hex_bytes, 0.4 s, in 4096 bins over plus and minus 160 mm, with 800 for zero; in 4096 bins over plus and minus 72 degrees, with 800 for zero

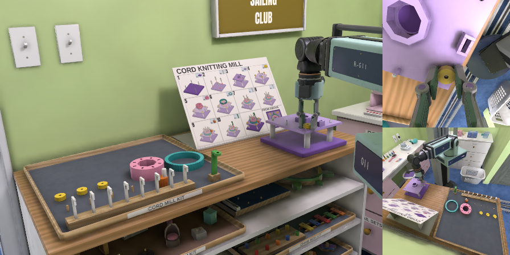R 344 325 1088, 0 100 1, 81 0 -58, 24. Base. Camera 421, -1 28 96, 100 5 0

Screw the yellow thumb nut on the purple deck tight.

8008007FA7FD7FAAA5FEA800800800
